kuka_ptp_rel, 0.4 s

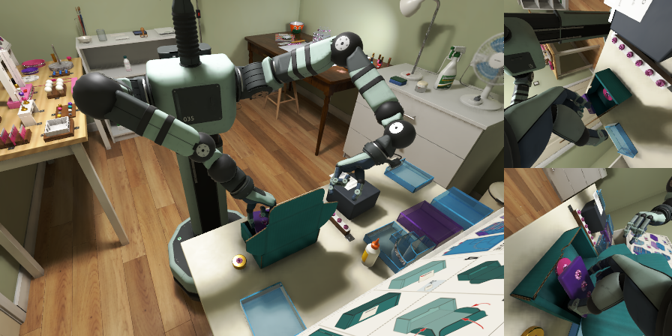R joints 117 5 53 100 18 4 -83, 485 98 97, 33 -3 -94, 9 100 0, 34, tips 11 8 105, 12 71 105, 5 37 53, -9 36 47. L joints 136 46 4 81 -24 -70 -166, 516 308 169, 55 -48 -68, 77 60 20, 31, tips 13 -9 104, 13 -69 105, 5 -37 62, -8 -34 55. Torso joints 741. Base. Camera 919 -78 670, -73 24 -63, 31 95 0

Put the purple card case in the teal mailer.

R: PTP_REL {A1 -4.55, A2 -6.12, A3 0.73, A4 -12.44, A5 -3.46, A6 -11.45, A7 -9.84}
R: GRIP(19.1)
L: PTP_REL {A1 0.21, A2 -0.06, A3 -0.12, A4 0.20, A5 0.03, A6 0.09, A7 0.01}
L: GRIP(30.8)
